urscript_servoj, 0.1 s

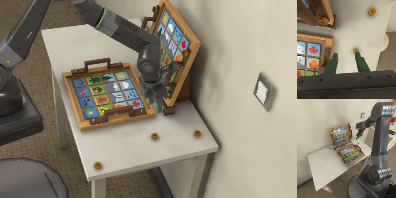R joints 33 41 77 8 51 -40, 518 -348 949, 21 0 -98, 4 -100 1, 42. Torso joints 455. Base. Camera -175 -1270 2019, 43 60 -67, 85 -52 8
servoj([0.5807, 0.7226, 1.3503, 0.1440, 0.8953, -0.7029])
rq_move(157)
set_torso([0.455])
set_base([0.000, 0.000, 0.0000])

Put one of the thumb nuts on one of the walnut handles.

servoj([0.5886, 0.8267, 1.1537, 0.1418, 1.0045, -0.7757])
